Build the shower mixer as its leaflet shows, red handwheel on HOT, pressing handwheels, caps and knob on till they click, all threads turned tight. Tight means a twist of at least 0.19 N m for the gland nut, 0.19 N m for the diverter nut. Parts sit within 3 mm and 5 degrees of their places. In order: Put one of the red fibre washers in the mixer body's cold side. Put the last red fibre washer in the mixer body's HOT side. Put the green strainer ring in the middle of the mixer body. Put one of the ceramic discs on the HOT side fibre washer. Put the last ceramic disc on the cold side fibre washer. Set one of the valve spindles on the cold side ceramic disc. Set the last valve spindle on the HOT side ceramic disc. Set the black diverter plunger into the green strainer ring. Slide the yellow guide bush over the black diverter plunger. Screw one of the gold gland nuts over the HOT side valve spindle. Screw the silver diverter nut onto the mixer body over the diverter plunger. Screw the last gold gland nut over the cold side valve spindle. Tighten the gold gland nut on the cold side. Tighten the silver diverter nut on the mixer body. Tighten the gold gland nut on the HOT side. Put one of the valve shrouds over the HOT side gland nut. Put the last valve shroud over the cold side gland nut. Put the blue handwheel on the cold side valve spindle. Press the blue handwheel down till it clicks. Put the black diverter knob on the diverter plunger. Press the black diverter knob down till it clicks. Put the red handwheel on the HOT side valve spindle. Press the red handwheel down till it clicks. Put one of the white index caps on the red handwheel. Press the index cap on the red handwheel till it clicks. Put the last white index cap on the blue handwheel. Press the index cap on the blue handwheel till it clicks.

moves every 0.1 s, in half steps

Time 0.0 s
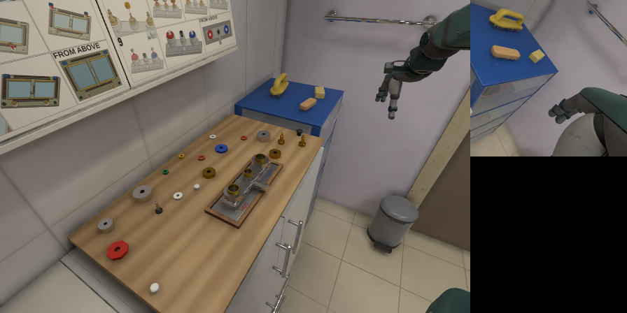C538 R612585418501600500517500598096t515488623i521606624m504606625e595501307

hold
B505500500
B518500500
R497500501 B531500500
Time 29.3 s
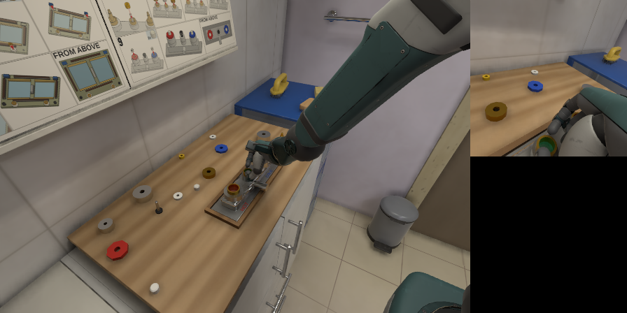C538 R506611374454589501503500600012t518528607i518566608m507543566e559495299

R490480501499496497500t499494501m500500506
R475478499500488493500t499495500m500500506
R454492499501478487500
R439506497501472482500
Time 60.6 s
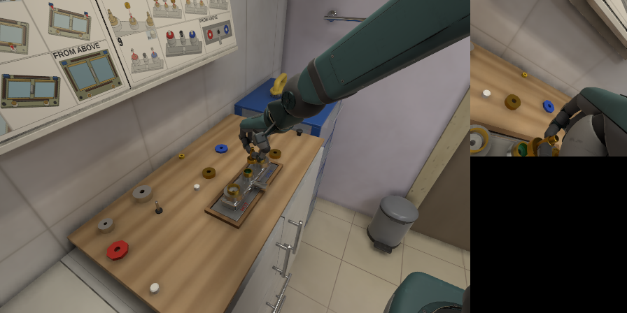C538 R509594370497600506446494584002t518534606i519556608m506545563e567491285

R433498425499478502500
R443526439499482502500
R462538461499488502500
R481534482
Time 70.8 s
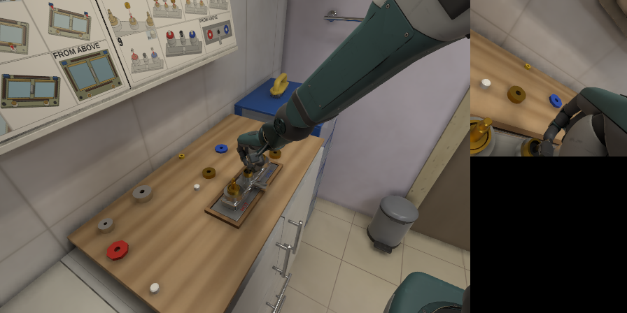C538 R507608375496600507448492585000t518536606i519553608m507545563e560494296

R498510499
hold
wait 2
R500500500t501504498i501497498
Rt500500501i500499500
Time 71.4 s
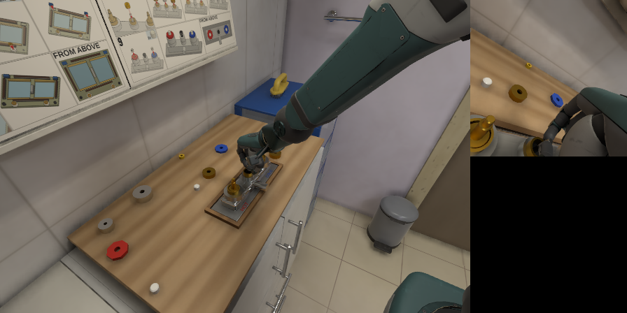C538 R507609375496600507448492585000t518536606i519553608m507545563e559495297

Rt500498500i500502500
Rt500495501i499504500
Rt500496500i499505500
Rt500497500
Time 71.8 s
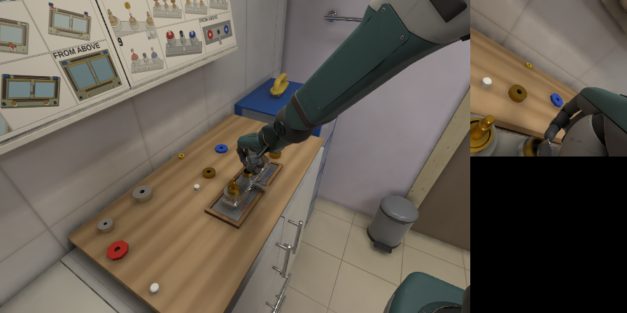C538 R507609375496600507448492585004t518532607i518557608m507545563e559495297

Rt500501500i500504500m500499505
Rm500498507
R498492499t500493501i499510499m500498508
R497478501m500500506
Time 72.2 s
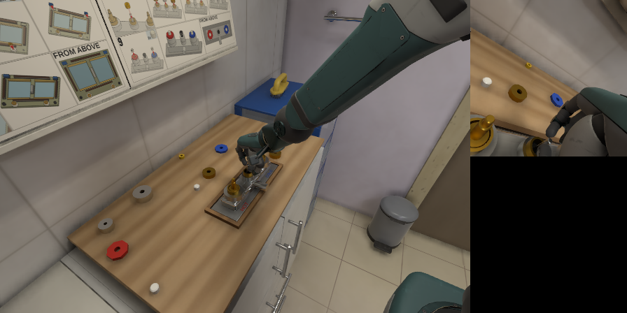C538 R507609375496600507448492585004t518532607i518561608m507543568e559495297

R486472512496504502500m500501504
R463476531493510508500t499498499
R443494550490514513500
R429512558488518516500m500500501
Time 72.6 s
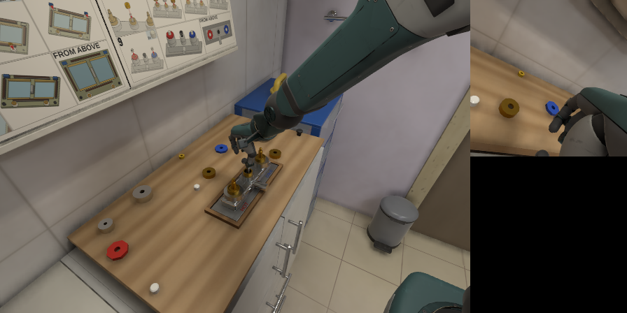C538 R502604379492600504452493587016t517525607i517569607m507544573e557496299

R422526561487520518500
R420528560489520519500
R420530557491520520500
R418528556491518520500
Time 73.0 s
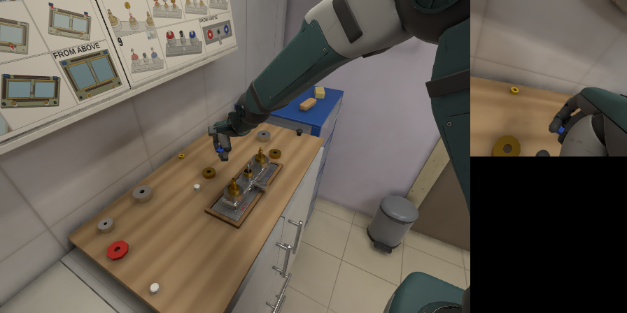C538 R486609391480598497465496594016t517525606i517569607m507544574e547505312

R416530555491518520500
R415530554492518521500
R418528549495516520500
R425526544496514519500
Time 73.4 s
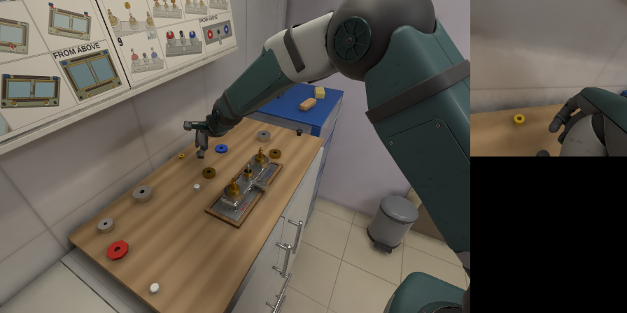C538 R466615404465594494479499598016t517525606i517569607m507544574e537517321

R437520535495512516500
R454516524497508512500
R473508514500504507500
R490502506500502504500
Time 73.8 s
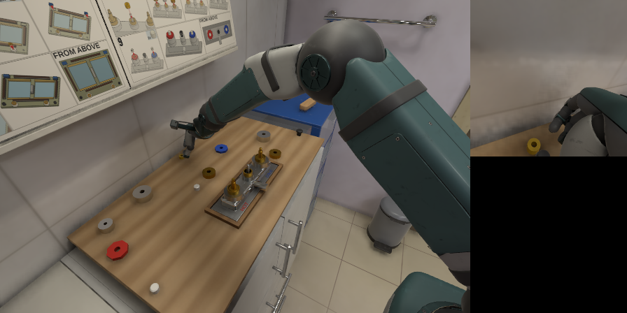C538 R456619409458590493485500599016t517525606i517569607m507544574e532526326

hold
hold
R500500500
R497506501
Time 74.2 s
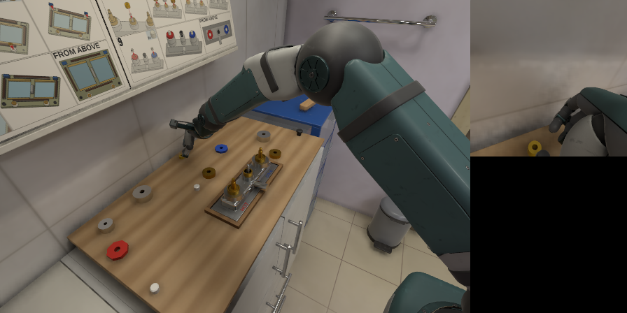C538 R456619409457590494486500599016t517525606i517569607m507544574e532526326

R495514501
R489522503500498500500
R485528503
R484530500500498500500
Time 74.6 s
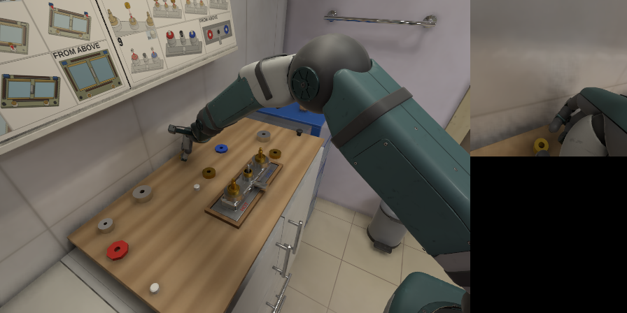C538 R453624410457590493485500599016t517525606i517569607m507544574e530529327

R488524497
R493514496
R497506498
hold
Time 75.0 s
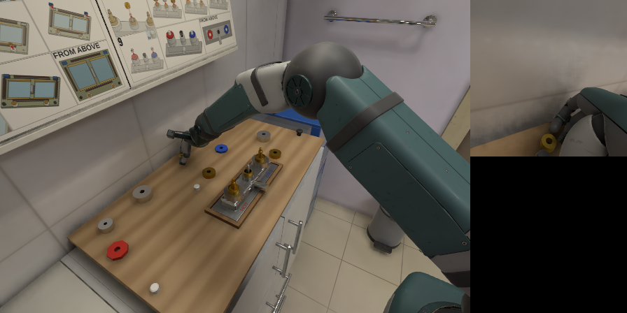C538 R452626409457590493484500599016t517525606i517569607m507544574e529532328

hold
Rt501505500i501495500
hold
hold
Ri500496501
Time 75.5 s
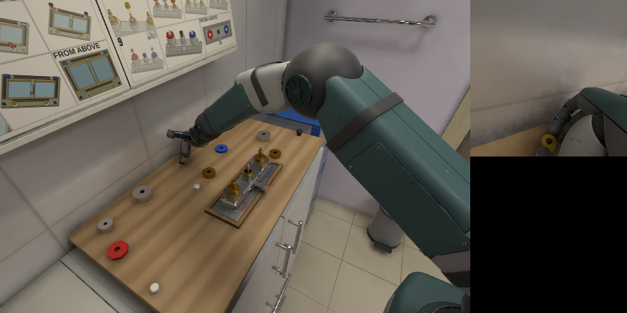C538 R452626409457590493484500599010t518529606i518564607m507544574e529532328

Rt500501500i500496501
Rt499497500i500495500
Ri501495500
Rt500501499i500499499
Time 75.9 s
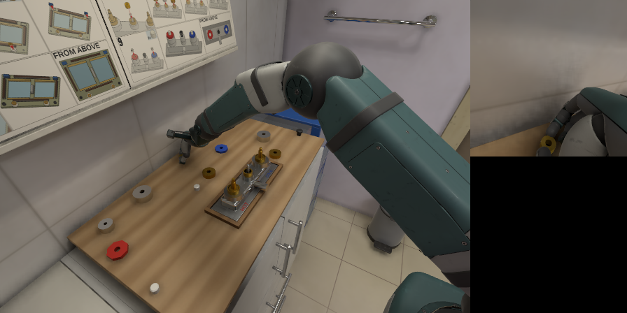C538 R452626409457590493484500599009t517528606i518560608m507544574e529532328

Rt501505498i501497498m500500498
Rt501508498i501496497m500500497
Ri501494497m500500497
Rt500507498i501492497m500500497
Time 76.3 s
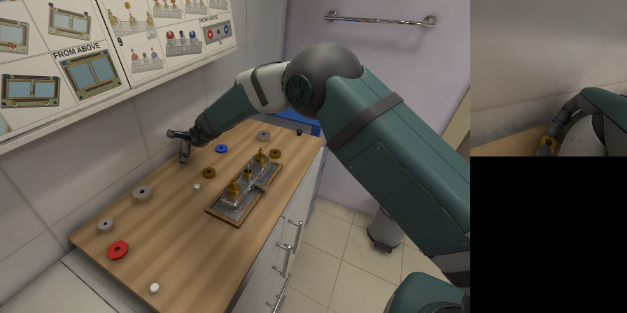C538 R452626409457590493484500599006t518531606i519560608m507544572e529532328

Ri501492496m500500497
Rm500500497
Rt500506497m500500497
R503496499
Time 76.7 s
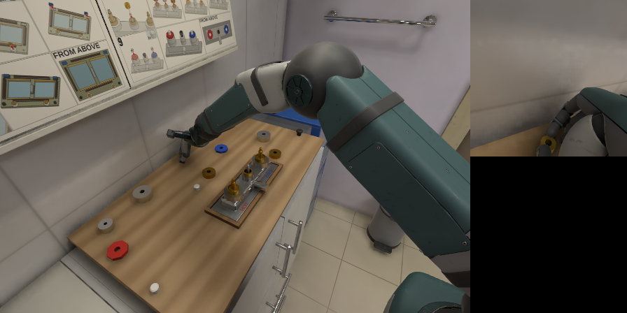C538 R452626409457590493484500599005t518531607i518560608m507544568e529532328

R506484497m500500497
R522474490
R546472476500504500500m500500497
R571470466500506500500
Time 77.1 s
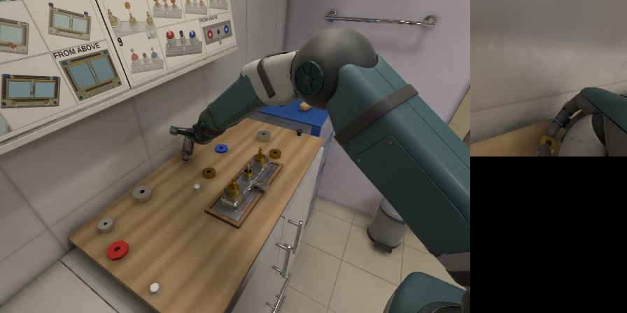C538 R455623408457590494485500599006t518531607i518560608m507544565e532526325

R589466455500506500500
R596462448500508500500m500501499
R596460443498508499500
R597460441498508499500
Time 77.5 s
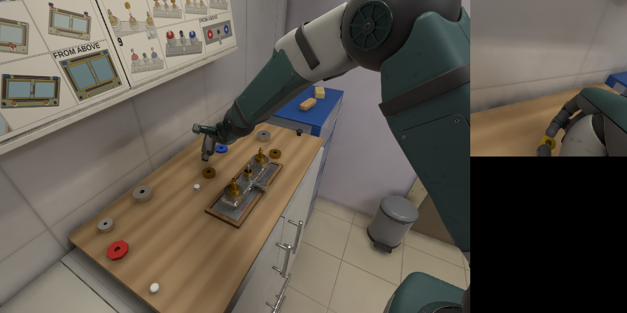C538 R476614398456590497491499600006t518531607i518560608m507544563e543511317

R597460439498508499500
R595462438498508499500
R591462436498508499500
R587462435498508499500
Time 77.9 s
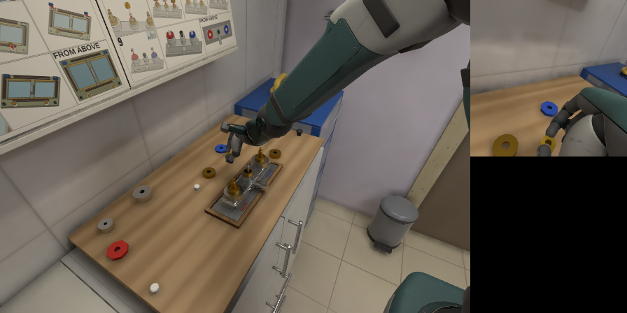C538 R493607387456590499496500600006t518531607i518560608m507545563e555499304

R583462435498508499500
R570468444498506499500
R549478460499504497500
R528488477498502499500
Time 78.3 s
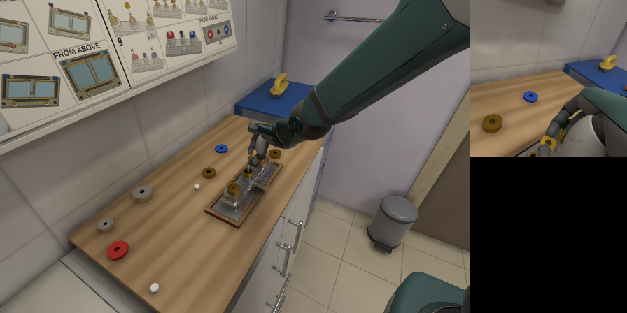C538 R509600374456590501502500600006t518531607i518560608m507545563e565492290

R512496491
hold
R500500500
R498500499500500500500
R495502501
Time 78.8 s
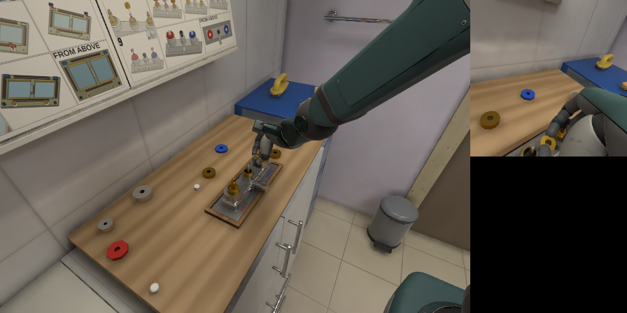C538 R511599373457590501503500600006t518531607i518560608m507545563e566491288

R485510505500502504500
R480518507500504507500
R480526507500504507500
R485526505501502505500
